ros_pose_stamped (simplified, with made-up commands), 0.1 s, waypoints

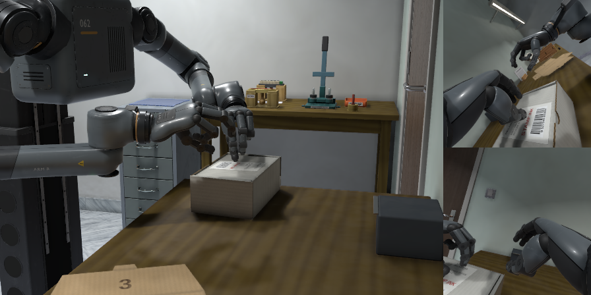R 454 -83 977, 59 57 -58, 72 -3 69, 46, tips 17 15 124, 26 78 125, 6 78 125, -13 40 67. L 438 51 920, 30 -48 -82, -44 70 -57, 24, tips 16 -24 125, 25 -65 125, 6 -65 125, -13 -40 67. Base. Camera 870 -1020 1192, -39 89 -22, 92 40 -1
right_pose: {position: {x: 0.4538, y: -0.0831, z: 0.9773}, orientation: {x: 0.556, y: 0.693, z: 0.455, w: 0.057}}
right_gripper: {position: 0.0463}
right_thumb: {thumb_x: 0.0168, thumb_y: 0.0154, thumb_z: 0.1237}
right_index: {index_x: 0.0264, index_y: 0.0779, index_z: 0.1248}
right_middle: {middle_x: 0.0056, middle_y: 0.0784, middle_z: 0.1247}
right_ring: {ring_x: -0.0131, ring_y: 0.0404, ring_z: 0.0666}
left_pose: {position: {x: 0.4379, y: 0.0515, z: 0.9202}, orientation: {x: -0.263, y: 0.918, z: -0.286, w: 0.079}}
left_gripper: {position: 0.0239}
left_thumb: {thumb_x: 0.0162, thumb_y: -0.0245, thumb_z: 0.1246}
left_index: {index_x: 0.0251, index_y: -0.0650, index_z: 0.1247}
left_middle: {middle_x: 0.0056, middle_y: -0.0647, middle_z: 0.1250}
left_ring: {ring_x: -0.0131, ring_y: -0.0403, ring_z: 0.0668}
base: {forward: 0.0000, left: 0.0000, turn_left: 0.000}

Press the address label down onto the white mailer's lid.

right_pose: {position: {x: 0.4540, y: -0.0834, z: 0.9774}, orientation: {x: 0.557, y: 0.691, z: 0.458, w: 0.059}}
right_gripper: {position: 0.0461}
right_thumb: {thumb_x: 0.0169, thumb_y: 0.0151, thumb_z: 0.1237}
right_index: {index_x: 0.0269, index_y: 0.0779, index_z: 0.1248}
right_middle: {middle_x: 0.0056, middle_y: 0.0787, middle_z: 0.1247}
right_ring: {ring_x: -0.0132, ring_y: 0.0404, ring_z: 0.0667}
left_pose: {position: {x: 0.4251, y: 0.0515, z: 0.9200}, orientation: {x: -0.255, y: 0.920, z: -0.288, w: 0.079}}
left_gripper: {position: 0.0200}
left_thumb: {thumb_x: 0.0165, thumb_y: -0.0277, thumb_z: 0.1243}
left_index: {index_x: 0.0255, index_y: -0.0658, index_z: 0.1246}
left_ring: {ring_x: -0.0131, ring_y: -0.0403, ring_z: 0.0664}
